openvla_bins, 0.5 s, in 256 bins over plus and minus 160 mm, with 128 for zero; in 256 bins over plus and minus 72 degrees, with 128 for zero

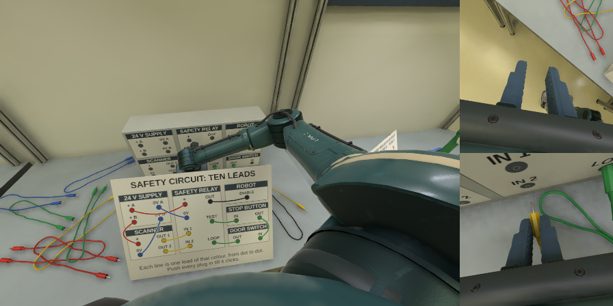R -148 98 710, -9 36 93, 98 -13 15, 11. L -519 220 71, -26 46 85, 80 -38 46, 25. Base. Head -37 40. Camera 588, 0 -77 -64

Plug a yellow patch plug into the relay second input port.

126 123 134 128 128 129 0 128 128 128 128 128 128 57 128 128 128 128 128
